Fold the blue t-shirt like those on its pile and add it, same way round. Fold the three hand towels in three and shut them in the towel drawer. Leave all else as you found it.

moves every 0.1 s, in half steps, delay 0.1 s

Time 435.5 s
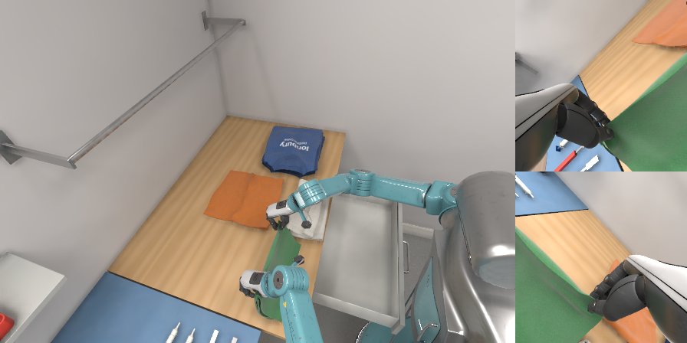C544 R508702389498600500404499528001t515534625i522550626m505551626e586684422 L489702332499600501592502461002t516463625i521446626m501448625e528659249

R525466493503500501500 L522466490
R523468494501500502500 L522466490501500502500
R521468495501500502500 L523468492
R521470495 L521470493
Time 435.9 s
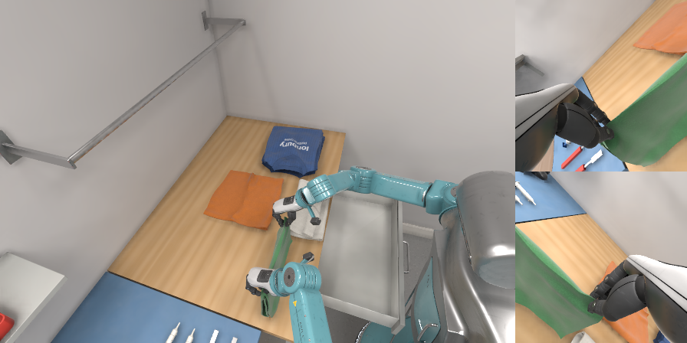C544 R512696388497600501404497528001t515534625i522550626m505551626e586682423 L493696330497600502592503462002t516463625i521446626m501448625e529657247

R519470494m500485491e500482506 L516470492501500502500
R517472494501500502500 L514472493
R516474497 L515474495e504480494
R514478497 L513476495
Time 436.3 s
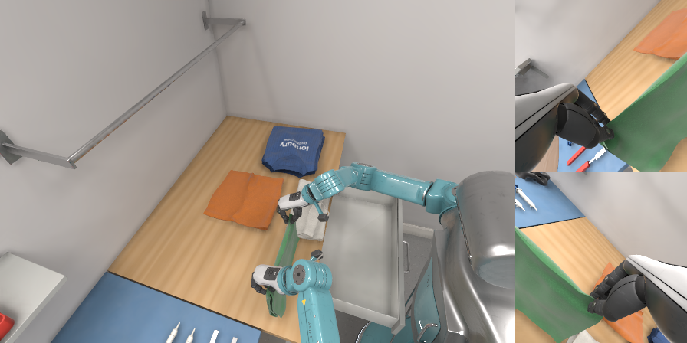C544 R517689386495600501404495528001t515534625i522550626m505551626e586679424 L498689329496600502592505462002t516463625i521446626m501447625e530652245

R512480498 L511480494
R509482497e500482506 L509484495501500502500
Re503484508 L505488496
R503496501
